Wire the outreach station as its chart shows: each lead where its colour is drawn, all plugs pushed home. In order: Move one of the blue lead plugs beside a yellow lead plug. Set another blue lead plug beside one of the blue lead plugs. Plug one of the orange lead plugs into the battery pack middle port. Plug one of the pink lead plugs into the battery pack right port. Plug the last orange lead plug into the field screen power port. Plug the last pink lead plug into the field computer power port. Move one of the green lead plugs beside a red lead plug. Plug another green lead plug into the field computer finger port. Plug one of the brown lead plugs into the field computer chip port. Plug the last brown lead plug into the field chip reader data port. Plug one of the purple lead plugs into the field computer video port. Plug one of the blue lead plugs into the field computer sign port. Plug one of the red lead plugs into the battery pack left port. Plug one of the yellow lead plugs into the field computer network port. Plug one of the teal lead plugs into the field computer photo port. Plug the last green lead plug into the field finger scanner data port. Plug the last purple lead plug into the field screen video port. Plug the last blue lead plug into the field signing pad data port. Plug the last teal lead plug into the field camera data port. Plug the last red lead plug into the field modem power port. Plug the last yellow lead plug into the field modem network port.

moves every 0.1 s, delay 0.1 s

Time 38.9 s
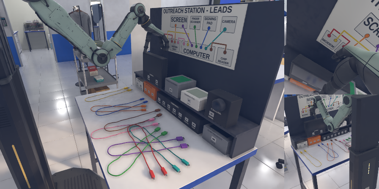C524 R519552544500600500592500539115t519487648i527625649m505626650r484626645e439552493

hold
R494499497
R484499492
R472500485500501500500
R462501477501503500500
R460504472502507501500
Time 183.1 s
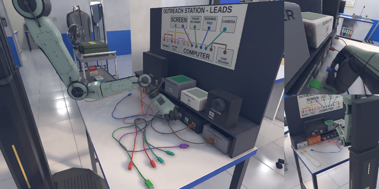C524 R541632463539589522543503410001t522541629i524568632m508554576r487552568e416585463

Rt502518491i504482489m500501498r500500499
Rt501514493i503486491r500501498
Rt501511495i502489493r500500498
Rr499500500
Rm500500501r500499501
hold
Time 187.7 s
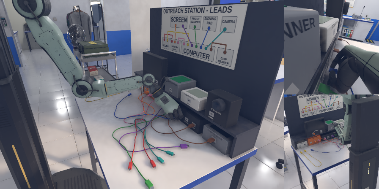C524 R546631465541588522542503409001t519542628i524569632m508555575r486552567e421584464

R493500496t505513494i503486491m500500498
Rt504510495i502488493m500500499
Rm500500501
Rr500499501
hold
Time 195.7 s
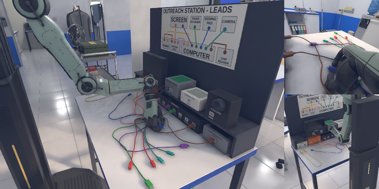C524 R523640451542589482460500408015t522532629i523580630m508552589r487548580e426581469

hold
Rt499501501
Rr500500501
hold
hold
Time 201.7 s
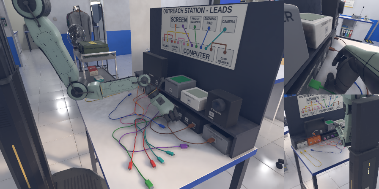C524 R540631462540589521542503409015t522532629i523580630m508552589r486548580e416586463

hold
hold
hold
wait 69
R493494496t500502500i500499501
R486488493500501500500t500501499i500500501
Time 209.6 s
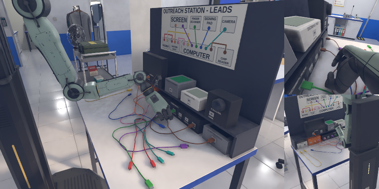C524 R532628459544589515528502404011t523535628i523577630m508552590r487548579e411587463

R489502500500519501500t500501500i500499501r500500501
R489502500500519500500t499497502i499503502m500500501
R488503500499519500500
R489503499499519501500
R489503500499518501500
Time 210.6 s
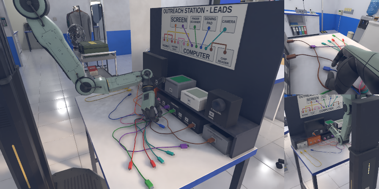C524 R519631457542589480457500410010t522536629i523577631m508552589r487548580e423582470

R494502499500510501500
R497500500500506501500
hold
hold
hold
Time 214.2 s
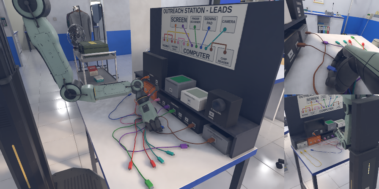C524 R521640450545589501502500400004t523540629i524572631m508552589r487548580e407588462

R499497499t502520489i504480487m500500496r500500496
R497488499500499500500t502517492i503484491
R496483500500496500500t502515494i503486493m500500496r500500496
R495483501501492500500i501486492
R500486504501490500500t502512495i498489494m500500496r500500497
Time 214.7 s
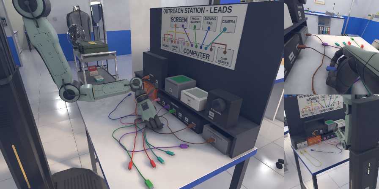C524 R520636450545589503505500400000t522541627i529568630m508553586r487548575e405588462

R510490507501488500500t502510496i496491495m500500496r500501497
R520493511501486500500i496490495r500501497
R527494515501484500500m500500496r500501497
R529495516501485500500t503512495i501488494r500501497
R527497514501488499500t503514494i502486492m500500497
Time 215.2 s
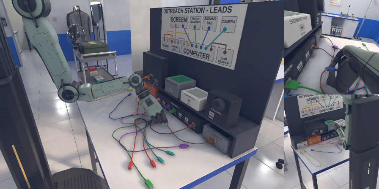C524 R527631455542589515530502405000t521542628i525569631m508553580r487550570e406588461

R524501513501492499500t503516492i503484490m500501497r499501498
R521504511500496500500t504519491i504482489r499502499
R515504508500498500500t504521489i504480487
R507501504t504523488i505478486
Rt504521489i504480487
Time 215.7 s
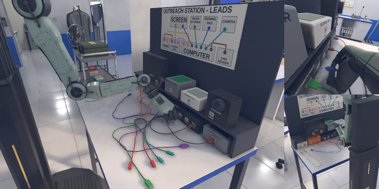C524 R540631462540589521543503410000t521542628i524568631m508554575r486552567e415586463

R499499499t504517492i503483490m500500499r500500499
Rt503513494i502487492m500501498r500501498
Rt503510496i502489494m500501499r500500499
hold
R499500499m500499501
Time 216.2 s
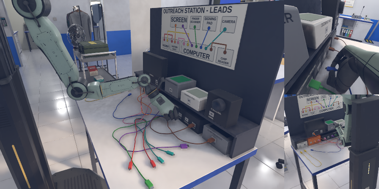C524 R540631462540589522543503410001t521542628i524569631m508555574r486553566e416586463

R491498496
R484497492500501500500
R483499490500505500500
R486501490500509500500t503512495i501488493m500500501r500500501
R489502490499512500500t503514494i501486492
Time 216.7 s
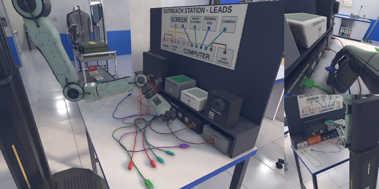C524 R535631460540589521541503409000t521542628i526568631m508554575r486552566e411587462

R489503489499516500500t503516492i502484490
R489504489499518500500t504519490i504482489
R489504489499518500500t504521489i504480487
R489504489499517500500t505523487i504478485
R490504490498515501500
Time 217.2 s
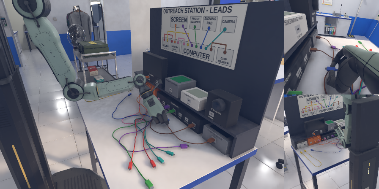C524 R528632453546589506511502401000t521542628i525568631m508554576r486552567e411587463

R493509493499511501500
R496513496500507500500
R498516498t505521489i505480487
R499515500499501501500t504517492i503483490m500501499r500500499
R500509500t504513494i503487493m500501498r500501498
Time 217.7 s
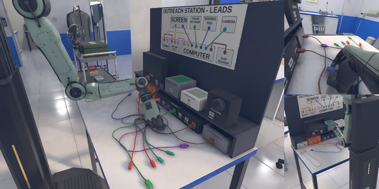C524 R525638449546589497492500400000t521542628i524568631m508554576r486552567e413586464

R500502500t504510495i502489494r500500499
Rm500499500
Rt503510495r500500501
hold
hold
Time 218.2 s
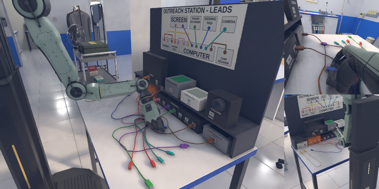C524 R525640449545589496492500400001t522542628i525568631m508554574r486552566e414586464

hold
hold
R500501500t502507497i501493496m500500501
Rt500502499i500498499m500500501
R500501500t500499500i500501500m500500499
Rm500500499
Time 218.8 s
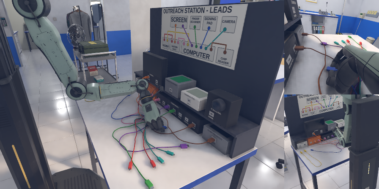C524 R525640449545589496492500400001t522541628i525569631m508554575r486553567e414586464

R499501500t500499500
R498501500t500499500i500501500
R498502500t500496500i500503499
Rt500491501i499510499m500499506r500498505
Rt500488501i498513499m500500508r501496508
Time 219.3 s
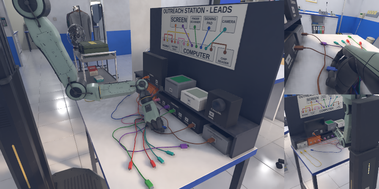C524 R524640449545589496492500400005t522538627i525572630m508554574r486552567e413586464

Rt500489502i498510500m500501509r501497508
Rt500492502i499502501m500500507r500498507
Rt499498501i499500500m500499508r500499506
R500502501t500507499i501494498m500499504r500500502
Rt500516495i502486494m500500498r500501497
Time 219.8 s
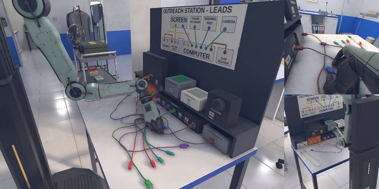C524 R524640448545589496492500400020t523528628i523582630m508553588r487548579e413586464

R500502500500501501500t501522492i503481491m500500496r500500496
R501499501501503506500t501516495i502486495m500500496r500500496
R502497504502505512500t499491504i498511506m500499504r500500504
R503497506502506516500t499489504i498513506m500499505r500500505
R503499505502506516500t499488504i498515505m500500504
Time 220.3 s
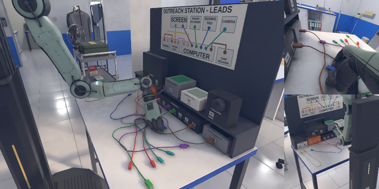C524 R524640450534594496486501401007t523538627i524574629m508552588r487548577e419584465

R502499503501504509500t499495501i499505501
Rt500501500
hold
Ri500499500
Ri500498500
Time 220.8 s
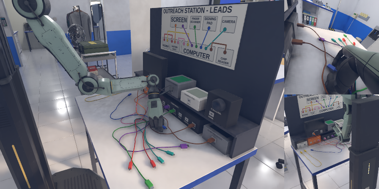C524 R524640451523597496482500402017t522532629i523583631m508553590r487548580e428580467

R501501500t500504500i501495500
Ri501495500
Ri501495500
R500501500i500495500
Rt500502500i500495500
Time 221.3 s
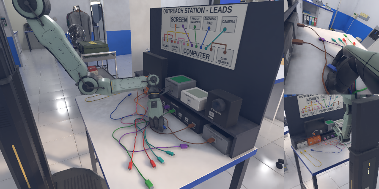C524 R524640451523597496482500402010t522535629i524577631m508553590r487548580e428580467

R500501500500500501500t500502500i501495500
Rt500503500i501495500
Rt500503500i501495500
Rt500503500i500495500
R500500500t500502499i500496498m500500499r500500499
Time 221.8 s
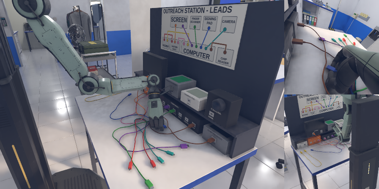C524 R524640451522597496482500402004t523538629i525570631m508553590r487548580e429580467

R500495500500500499500t501513494i502487493m500500496r500500497
R500489500500500498500t502521489i504480487r500500496
R499489500499500496500t502518491i503483490m500500496
R498491500498500492500t502513495i502488494m500500496r500500497
R498490501498500489500t502510497i501490496m500500496r500500497
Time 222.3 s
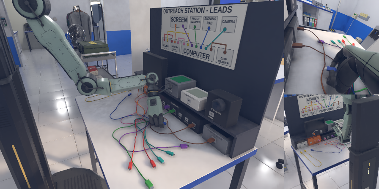C524 R524636451527596495482500402000t521543627i526565629m508553585r487548576e427581467

R498489500498500487500m500500496r500500497
R498492500498500489500i502489494m500500496r500501497
R499495500498500492500m500500496r500501497
R500497500t502510496i502490494m500500497r500501497
Rm500500497r500501497
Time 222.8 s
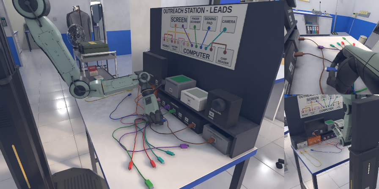C524 R524632451544589492482500402000t521542628i525565631m508553579r487549571e417585466

R500500500500500499500m500501497
Rr500501498
hold
hold
hold
hold
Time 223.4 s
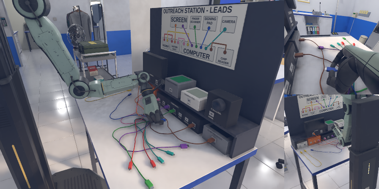C524 R524632451545589492482500402000t521542628i525565630m508554575r487551568e416585466

hold
hold
hold
hold
hold
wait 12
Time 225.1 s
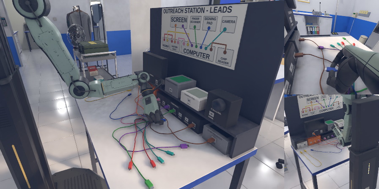C524 R524632451545589492482500402000t521542628i525565630m508554575r487551568e416585466

hold
hold
hold
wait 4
Rt503511495i502491496r500501500
hold
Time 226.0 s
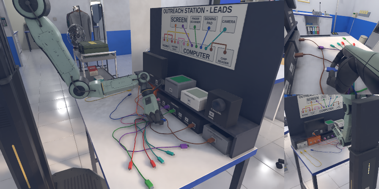C524 R524632451545589492482500402000t521542628i525565630m508554575r487551568e416585466

hold
R499500498500502500500
R498501494500505500500
R498501488500509500500
R497501483500513500500
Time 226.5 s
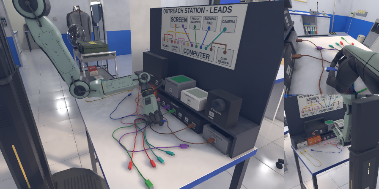C524 R523632450545589490478500402000t521542628i526566632m508554575r487552568e417585466

R496501481500515501500t502510495i501489493
R496501480500516501500
R496501480500517500500
R495502480500517500500t503514493i503487492
R496501479500517500500t503516492i503485491
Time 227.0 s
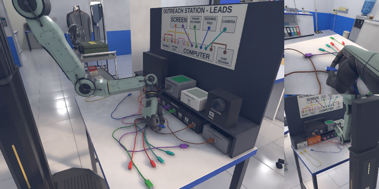C524 R521633437539589477449500414000t521541628i525567632m508554575r487552568e425582465

R496501479500517501500t504518491i503483489
R496501480500516501500t503516492i500485490
R497501481500514500500t504518491i502483489
R497505486500511500500t504520489i504481487
R498511491500508501500t503516492i503484490r500500499
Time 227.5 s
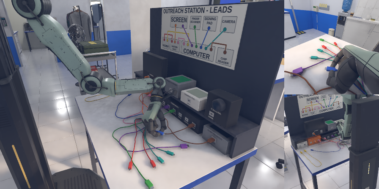C524 R518634426531589466426501433000t521541628i525567631m508554575r487552568e435577462

R499514495500504501500i503485491
R500514498500501500500t503513494i502487492
R500510500t503512495i501488493
R500504500t503511496i501489494
hold
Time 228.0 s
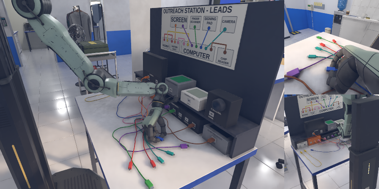C524 R518640424528589464422500437000t521541628i526567632m508554575r487552567e439575461

hold
Rt502508497i501492496
Rt500502499i500497499
Rt500499500i501500500
Ri501501500
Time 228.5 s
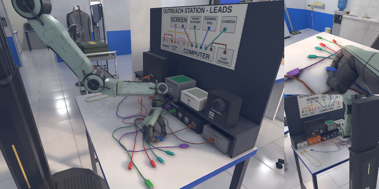C524 R518640424528589465422500437002t521540628i524567632m508554575r487552567e439575461

Ri500501500
Rt500499500i500501500
Rt500497500i499503500
Rt500492502i498509499m500499505r500498504
Rt501490502i498512498m500498508r500498506
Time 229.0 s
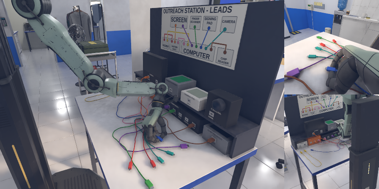C524 R518640424528589465422500437006t521537628i525570632m508554576r487552567e439575461

Rt501492501i498511498m500499510r500499508
Rt501494500i500502500m500500507r500499507
Ri500498501m500500506r500499506
Rt500499500i500496501r500499504
R499500501t500499500i500499500r500499503
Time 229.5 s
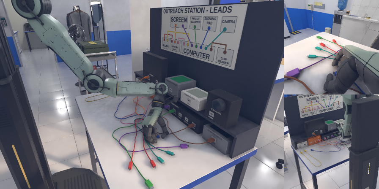C524 R517640424528589465422500437018t523528628i523580630m508552587r487549577e438575461

R499500502t499504500i500499500
R499501501
Rt499505500
Rt500504500i500499500
Rt501508497i502491496m500500498r500501498
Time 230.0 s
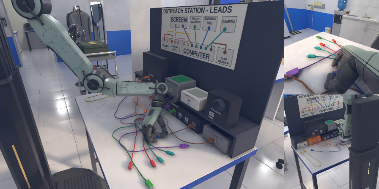C524 R517640424529589465422500437014t522532628i523578631m508552589r487548580e438576461

R500501500t501515494i503484492m500500496r500500496
R500501500t501514495i503486494
Rt499495503i498508504m500500503r500500502
Rt499490505m500500503
Rm500501503
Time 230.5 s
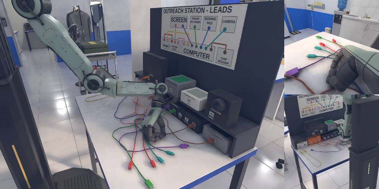C524 R517641424528589465422500437000t523542626i525570628m508552588r487548578e438576462

Rt499495502i499504501
Ri499502500
R500500500t499497501i500502500
R500492500
R499485501
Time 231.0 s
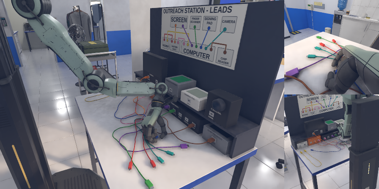C524 R517640424528589465422500437012t522535629i523578630m508553589r487549580e438576461

R496484505t500501500i500499500
R491487511
R484491520500498500500
R479494525
R480496523499498500500
